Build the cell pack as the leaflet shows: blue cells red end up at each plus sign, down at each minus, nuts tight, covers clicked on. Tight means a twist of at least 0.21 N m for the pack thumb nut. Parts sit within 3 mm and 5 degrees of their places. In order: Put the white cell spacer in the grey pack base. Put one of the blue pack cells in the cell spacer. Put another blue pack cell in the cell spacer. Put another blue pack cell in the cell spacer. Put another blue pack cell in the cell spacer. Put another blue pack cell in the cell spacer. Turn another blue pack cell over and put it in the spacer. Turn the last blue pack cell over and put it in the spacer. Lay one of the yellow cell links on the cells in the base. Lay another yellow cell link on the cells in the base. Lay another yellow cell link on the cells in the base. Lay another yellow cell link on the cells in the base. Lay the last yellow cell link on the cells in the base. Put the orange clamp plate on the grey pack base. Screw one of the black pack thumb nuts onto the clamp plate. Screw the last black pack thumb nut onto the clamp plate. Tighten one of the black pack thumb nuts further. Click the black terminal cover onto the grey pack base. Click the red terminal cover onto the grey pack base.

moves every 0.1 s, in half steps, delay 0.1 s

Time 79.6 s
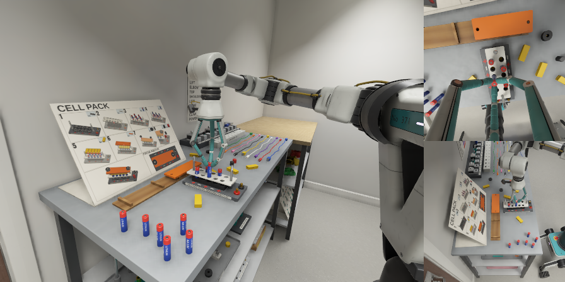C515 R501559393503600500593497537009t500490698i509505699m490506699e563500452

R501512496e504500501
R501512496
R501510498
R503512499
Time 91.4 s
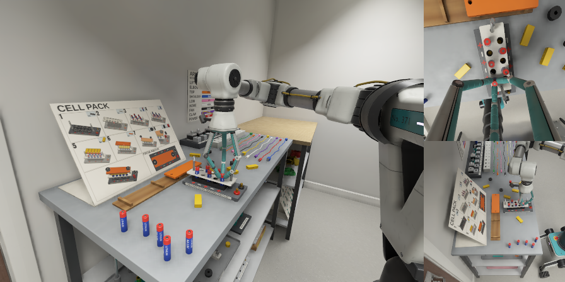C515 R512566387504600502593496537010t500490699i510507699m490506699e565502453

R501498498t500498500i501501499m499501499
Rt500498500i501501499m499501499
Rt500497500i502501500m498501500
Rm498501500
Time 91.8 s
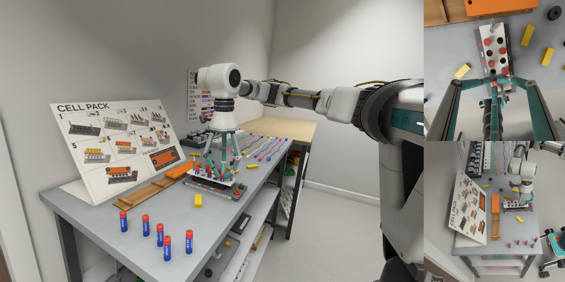C515 R512566387504600502593496537014t500487699i512508699m488508699e565502453

Rt500497500
Rm499500500
hold
Ri501500500
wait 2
R500480494t500496500i504502500m495502500
R494462486498496499500m495502500
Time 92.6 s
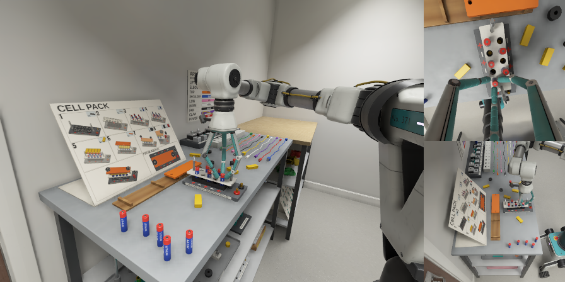C515 R512566387504600502593496537020t500483699i514508699m486508699e565502453

R474452461488490498500t500497500m497502500
R454456431476480497500e457494476
R431468403465472498500
R418480385459466498500
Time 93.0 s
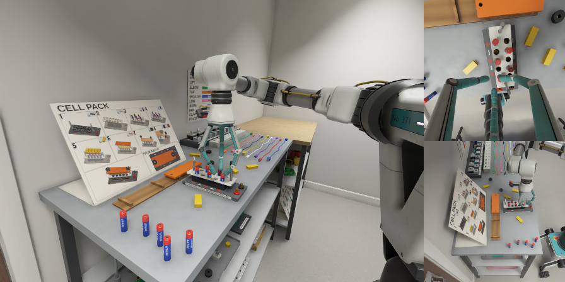C515 R507559380505600494590498543028t500480699i518510699m482510699e559501449

R412490372454464498500
R409498367453462498500
R407504367451462497500
R409508369453462498500
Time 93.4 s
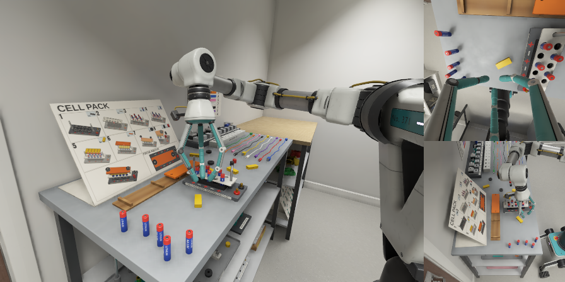C515 R495558362510596475582507557028t500479699i518510699m482510699e548505442

R411514374454464498500
R420518385459468498500
R441520413469476499500
R461520442479486500500
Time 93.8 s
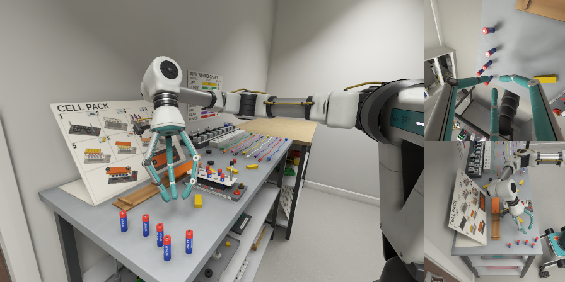C515 R481559340519587454568521570028t500479699i518510699m482510699e534515429

R482514469
R494508486495498503500
hold
hold
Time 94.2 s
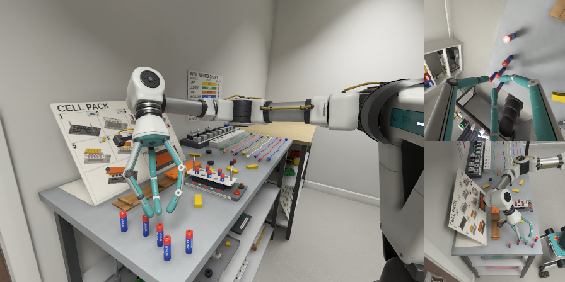C515 R476562333523582448564528572028t500479699i518510699m482510699e530520423

hold
hold
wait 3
R501518498
R501536498498500499500
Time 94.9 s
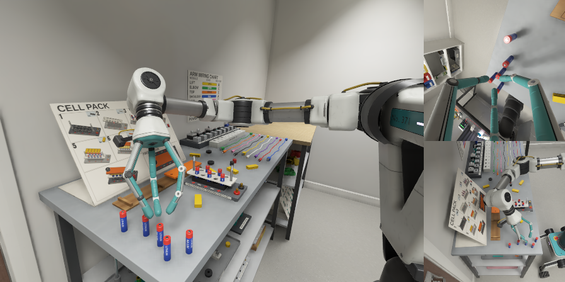C515 R476562333522582448564528572028t500479699i518510699m482510699e530520423

R501552498
R500552500
R501538498
hold
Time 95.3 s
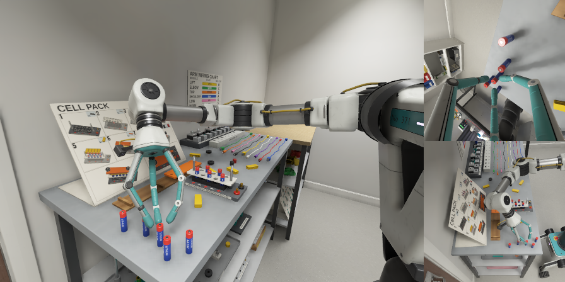C515 R476569333523582447564529571028t500479699i518510699m482510699e531524423

hold
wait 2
Rt500502500i498499500m501499500
Rt500504500i496498500m503498500
Rt500504500
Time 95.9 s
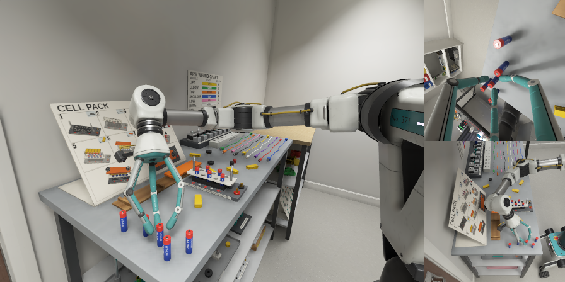C515 R476571333523582447564529571026t500481699i517510699m483510699e531525423

Rt500504500i496498500m503498500
Rt500504500i497498500m503498500
hold
Rt500501500m501500500
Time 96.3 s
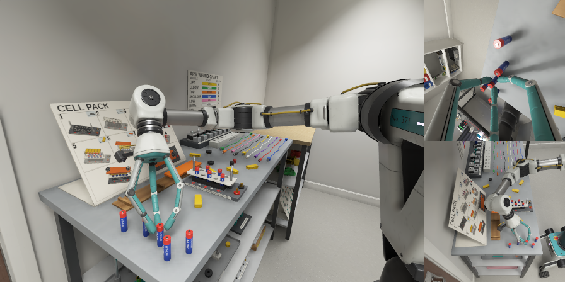C515 R476571333523582447564529571016t500486699i512507699m487508699e531525423

Rt500503499i496498499m504498499
hold
Rt500504499i496498499m504497499
Rm504496499
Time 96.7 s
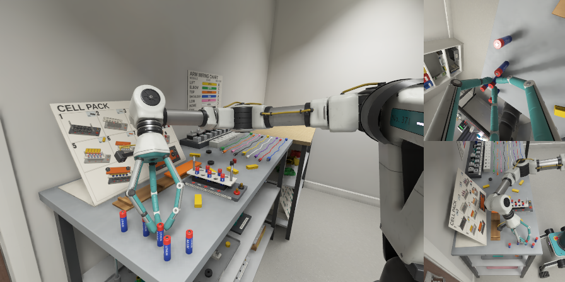C515 R476571333523582447564529571012t500487699i509505698m488508699e531525423

Ri498499499
hold
hold
R502486501506500502500
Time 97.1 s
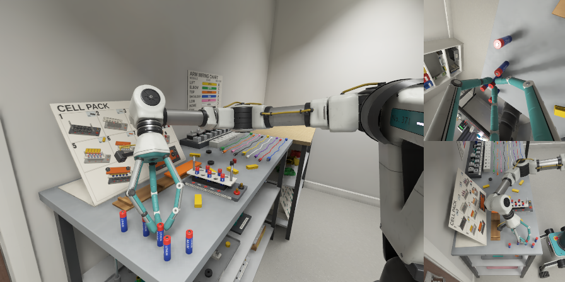C515 R476571333523582447564529571011t500487699i507504698m488508699e531525423

R505474504515500507500
R509468511531500514500
R515472519550500522500
R518482529565500526500e484394491
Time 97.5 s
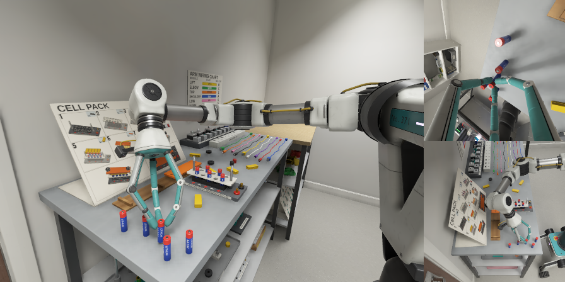C515 R476569334520585452563526573010t500487699i507504698m488508699e530521423

R520490531574500531500
R520498536580500533500m504495498
R522504536581500536500
R522510536583500536500
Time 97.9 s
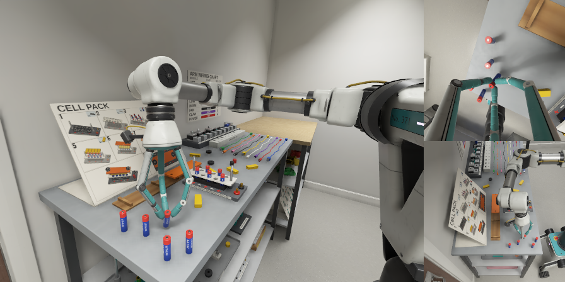C515 R479568343503600493560504580010t500487699i507504698m488507699e526500419

R523514534583500536500
R523520534584500534500e463414396
R521524534582500534500e464406372
R520528536578500532500
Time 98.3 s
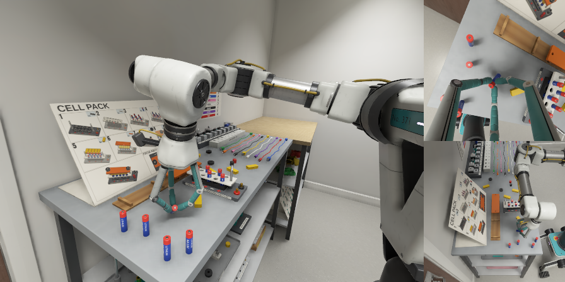C515 R481570350486594532561482577010t500487699i507504698m488507699e522490409

R518532535570500530500e474424341
R513536527554500523500e479456370
R507536519535500515500e486480404
R505526510
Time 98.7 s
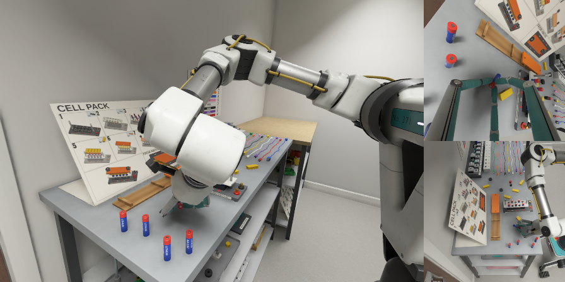C515 R482575359472568568566463565010t500487699i507504698m488507699e517477382

hold
hold
hold
hold
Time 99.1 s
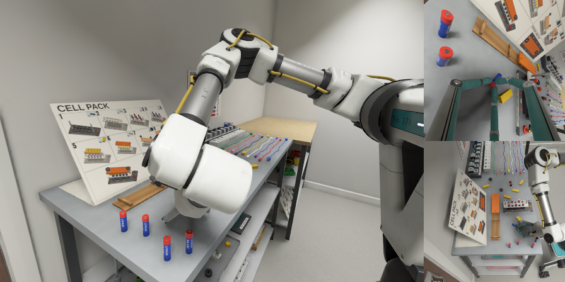C515 R483577360470564571567461563010t500487699i507504697m488507699e516478380

hold
Rt500502499m502498499
Rt500501500m501500500
Rt500499500i501501500m499500500
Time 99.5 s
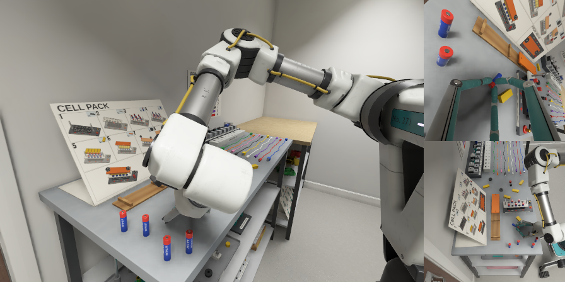C515 R483577360471564571567461563011t500487699i507504697m488508699e516478380

Rt500498500i502501500m498500500
Rt500497500i503501500m498501500
Rt500497500i503502500m498501500
Rt500495500i507504501m497502500
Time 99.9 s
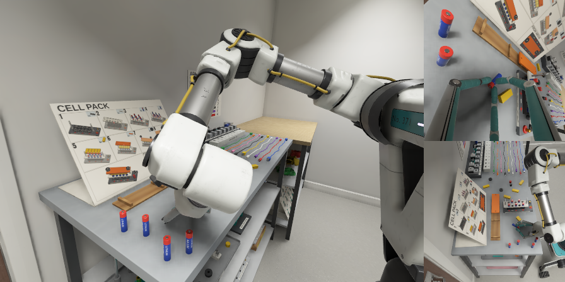C515 R483577360471564571567461563015t500485699i509505697m486508699e516478380

Ri507504501
Ri506503501
Rt500497501i503502501
hold
